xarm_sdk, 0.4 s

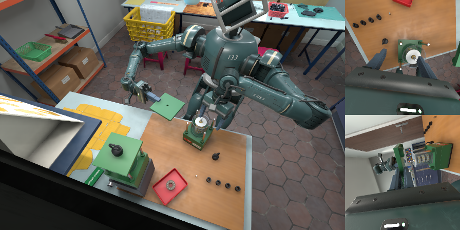R 477 -121 248, -4 100 -1, 0 -1 -100, 9. L 428 136 250, 23 -2 -97, -16 -99 -1, 83. Base. Camera 823 243 816, -46 -37 -81, -61 79 -1
right.set_servo_cartesian([477.4, -121.1, 247.8, -90.3, -0.1, 2.1])
right.set_gripper_position(71)
left.set_servo_cartesian([428.4, 135.9, 249.8, -179.2, -13.3, -9.3])
left.set_gripper_position(639)
base.move(0.0, 0.0, 0.0)

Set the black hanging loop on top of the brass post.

right.set_servo_cartesian([477.4, -120.8, 248.3, -90.2, -0.1, 2.2])
right.set_gripper_position(0)
left.set_servo_cartesian([451.1, 214.1, 203.5, -179.3, -2.3, -17.9])
left.set_gripper_position(400)
base.move(-0.1, 0.1, 0.0)
